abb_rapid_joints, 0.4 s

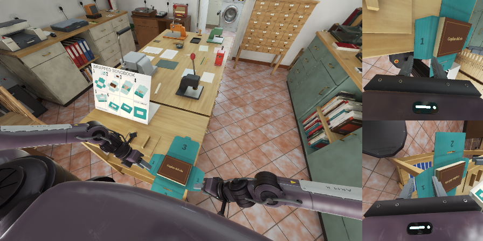R joints 78 45 -127 127 -20 -19 -32, 262 -15 34, 0 56 -83, 0 83 56, 44. L joints 84 94 -128 121 -39 12 -72, 264 266 35, 0 -56 -83, 0 -83 56, 44. Torso joints 825. Base. Head 20 52. Camera 125 28 670, 58 21 -78, 34 -94 0
T_ROB_R: MoveAbsJ [77.9,45.3,-127.4,127.1,-20.4,-19.1,-31.5], vmax, fine, tool0;
T_ROB_R: g_MoveTo 43.7;
T_ROB_L: MoveAbsJ [84.3,94.1,-127.9,121.0,-39.4,11.9,-71.5], vmax, fine, tool0;
T_ROB_L: g_MoveTo 44.4;
Set_torso [825.1];
Set_base [0.0,0.0,0.0];
Set_head [20.1,51.5];

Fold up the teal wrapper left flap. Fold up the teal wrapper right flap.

T_ROB_R: MoveAbsJ [78.0,45.4,-127.4,127.3,-20.5,-19.3,-31.4], vmax, fine, tool0;
T_ROB_L: MoveAbsJ [84.3,94.1,-127.9,121.2,-39.5,11.7,-71.5], vmax, fine, tool0;
Set_base [0.0,0.1,0.0];
Set_head [20.0,51.5];
